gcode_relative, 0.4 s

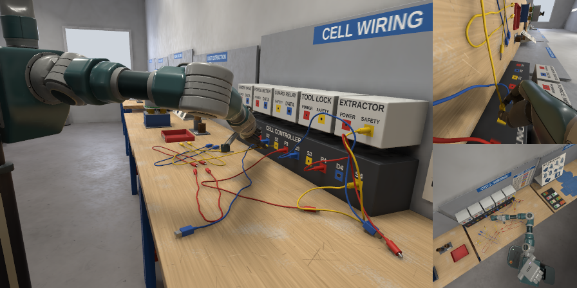R 570 -485 70, 60 -54 -59, 67 74 1, 1, tips 15 37 125, 16 60 126, 7 45 63, -10 43 56, -22 42 51. Base. Camera -406 -773 339, 87 42 -25, 44 -90 1

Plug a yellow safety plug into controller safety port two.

G91 G1 X3.9 Y-1.4 Z-0.3 A0.6 B0.2 C-1.2 S0.0
